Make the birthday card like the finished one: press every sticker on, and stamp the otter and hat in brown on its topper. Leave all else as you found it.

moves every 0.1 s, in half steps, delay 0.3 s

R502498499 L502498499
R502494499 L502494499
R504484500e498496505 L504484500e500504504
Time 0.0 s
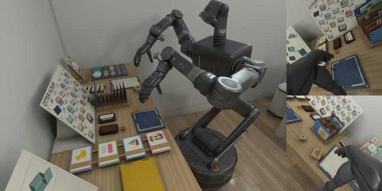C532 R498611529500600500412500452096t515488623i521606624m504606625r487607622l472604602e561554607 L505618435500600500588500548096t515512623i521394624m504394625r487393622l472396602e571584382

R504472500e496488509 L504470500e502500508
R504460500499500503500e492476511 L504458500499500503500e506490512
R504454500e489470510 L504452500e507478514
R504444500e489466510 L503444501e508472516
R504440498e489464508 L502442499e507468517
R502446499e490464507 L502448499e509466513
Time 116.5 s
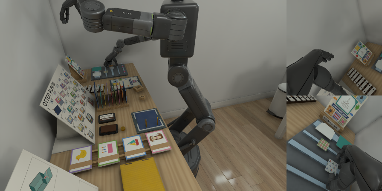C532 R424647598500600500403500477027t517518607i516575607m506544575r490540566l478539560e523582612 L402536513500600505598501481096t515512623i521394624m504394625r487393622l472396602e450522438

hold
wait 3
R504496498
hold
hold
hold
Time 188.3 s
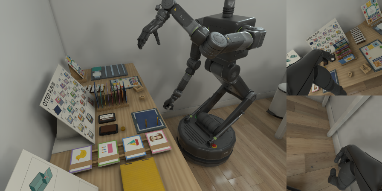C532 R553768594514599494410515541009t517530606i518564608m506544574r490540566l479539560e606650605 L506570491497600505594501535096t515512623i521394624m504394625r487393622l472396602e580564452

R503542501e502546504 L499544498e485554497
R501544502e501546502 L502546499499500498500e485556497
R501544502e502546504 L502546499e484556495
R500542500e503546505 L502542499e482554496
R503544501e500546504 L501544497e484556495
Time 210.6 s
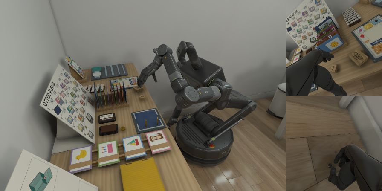C532 R549848596515598490419518556005t518533606i518562607m506544574r490540566l478539560e588723596 L501629491497600505594501535096t515512623i521394624m504394625r487393622l472396602e552624438

hold
hold
hold
hold
R496504497501500502500
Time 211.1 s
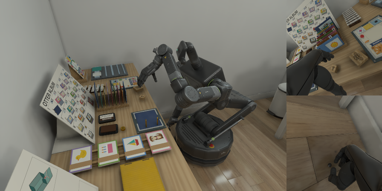C532 R550848596515598490419518556005t518533606i518562608m506544574r490540566l478539560e589723596 L501629491497600505594502535096t515512623i521394624m504394625r487393622l472396602e552624438

R493510495
R492512493501498502500
R496510497
R500510500
R500510500
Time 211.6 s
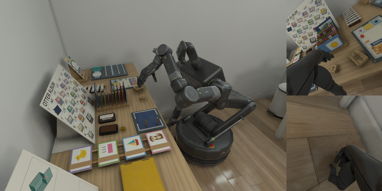C532 R549850595514598490419517555005t518533606i518562608m506544574r490540566l478539560e585724594 L501629491497600505594502535096t515512623i521394624m504394625r487393622l472396602e552624438

R499508498
R500506500
R501506502
hold
hold
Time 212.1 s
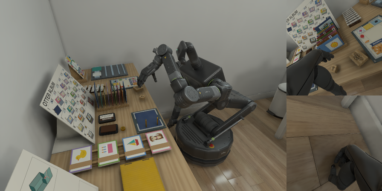C532 R549853595514599491418517555005t518533606i518562608m506544574r490540566l478539560e577725591 L501629491497600505594502535096t515512623i521394624m504394625r487393622l472396602e552624438

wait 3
Ri499501501
Ri499501502
hold
R502500499e484500499
R504500498e487500500
R505500497500500500500e496500500
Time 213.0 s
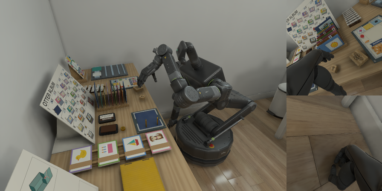C532 R548853595514599491418517555004t518533606i518561607m506543574r490540566l478539560e574725590 L501629491497600505594502535096t515512623i521394624m504394625r487393622l472396602e552624438

R507498496e502500499
hold
hold
R504500498
hold
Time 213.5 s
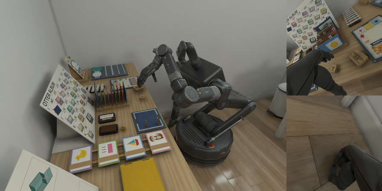C532 R549853595513599491418516555005t518533606i518562608m506543574r490540566l478539560e574725590 L501629491497600505594501535096t515512623i521394624m504394625r487393622l472396602e552624438

hold
Rt500501502i500500501
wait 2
Rt500501502
hold
Rt500501501
Rt500502501
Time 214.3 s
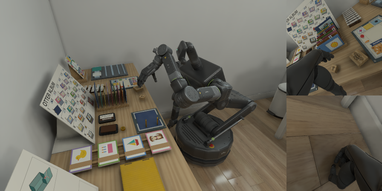C532 R549853595513599491418516555003t518535610i518562608m506543574r490540566l478539560e573725590 L501629491497600505594502535096t515512623i521394624m504394625r487393622l472396602e552624438

hold
Rt500502501
Rt500502501
Rt500502501
hold
hold
Ri501499500
hold
Ri500499500
Rt500500501
hold
Rt500499501
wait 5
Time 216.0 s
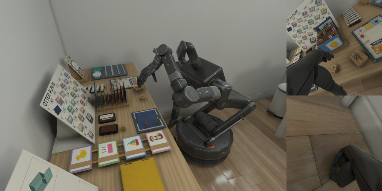C532 R549853595514599491418516555000t518537610i519560608m506543574r490540566l478539560e573725590 L501629491497600505594502535096t515512623i521394624m504394625r487393622l472396602e552624438

hold
hold
hold
hold
hold
Ri501498500
hold
hold
Ri500499501
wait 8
R504498498
hold
hold
hold
R504496498
hold
hold
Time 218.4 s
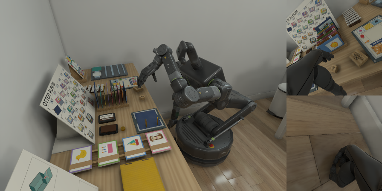C532 R549853595514599491418516555000t518537610i519560608m506543574r490540566l478539560e574725591 L501629491497600505594502535096t515512623i521394624m504394625r487393622l472396602e552624438

R502498499
hold
hold
hold
R500498500i501498500
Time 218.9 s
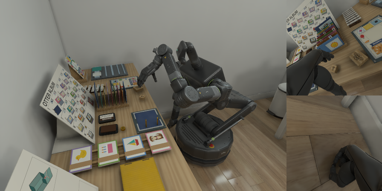C532 R549853595514599491418517555001t518536611i519561609m506543574r490540566l478539560e575725592 L501629491497600504594502535096t515512623i521394624m504394625r487393622l472396602e552624438

Ri500499500
hold
hold
hold
Rt500499501
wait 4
Ri501498501
Ri501497499
hold
Ri501497499
Ri501497498
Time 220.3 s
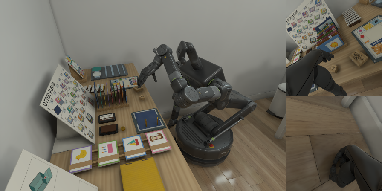C532 R549853595514599491418517555000t518536611i520559609m506543574r490540566l478539560e575725592 L501629491497600505594502535096t515512623i521394624m504394625r487393622l472396602e552624438

hold
hold
Ri500497498
hold
Ri500497498
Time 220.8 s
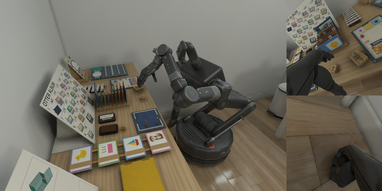C532 R549853595514599491418517555000t518536611i521555606m506543574r490540566l478539560e575725592 L501629491497600505594502535096t515512623i521394624m504394625r487393622l472396602e552624438

Ri500497498
hold
Ri500497498
R500496500t500498494i498508504
R500490500t500496493i498509504
R499488503t500497495i498508504
R499490503499500498500t500499499
R498494501t500500501e501498515
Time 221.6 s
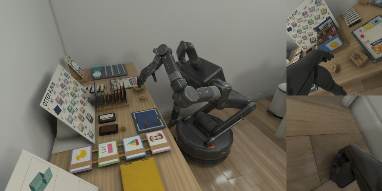C532 R549852595514599491418517555000t518535607i519557607m506543574r490540566l478539560e577725593 L501629491497600505594501535096t515512623i521394624m504394625r487393622l472396602e552624438

hold
Rt500500501
hold
hold
hold
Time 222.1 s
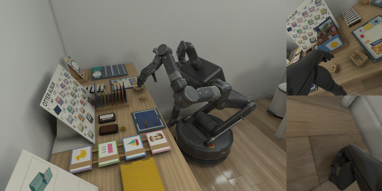C532 R549851595515598490418518555003t518534606i518560608m506543574r490540566l478539560e579724597 L501629491497600504594502535096t515512623i521394624m504394625r487393622l472396602e552624438

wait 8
R500500500
R500504500
R502506499
R502504499
R500502500
R503500501
hold
